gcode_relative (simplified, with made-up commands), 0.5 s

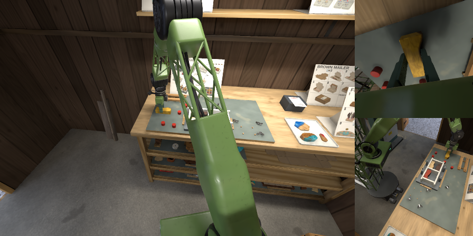R 838 166 876, 0 0 -100, 96 -28 0, 32. Base. Camera 23 182 1534, 73 -11 -67, -15 -99 0

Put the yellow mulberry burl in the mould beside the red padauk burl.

G91 G1 X-10.7 Y-24.8 Z56.1 A0.0 B0.0 C12.5 S0.8
